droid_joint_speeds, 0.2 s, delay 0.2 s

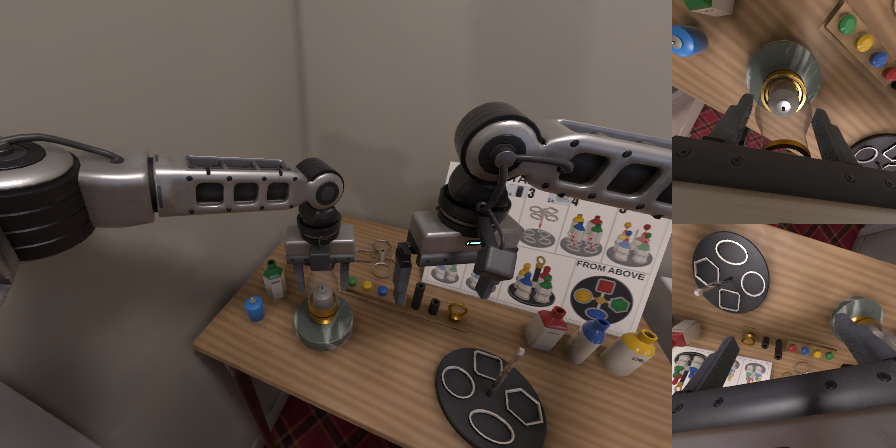R joints 92 51 -81 122 -84 98 -109, 362 -176 224, 0 0 -100, 0 100 0, 110. L joints 95 7 -106 75 99 -76 -117, 476 -14 131, 0 -1 -100, -6 -100 1, 68. Torso joints 429. Base. Camera 127 -8 518, 81 -7 -58, -9 -100 0

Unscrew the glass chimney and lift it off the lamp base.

[0.00, 0.00, 0.00, 0.00, 0.00, 0.00, 0.00, 0.00, 0.00, 0.01, 0.00, 0.01, -0.01, 0.01, 1.94, 0.57, 0.000, 0.000, 0.000, 0.00]
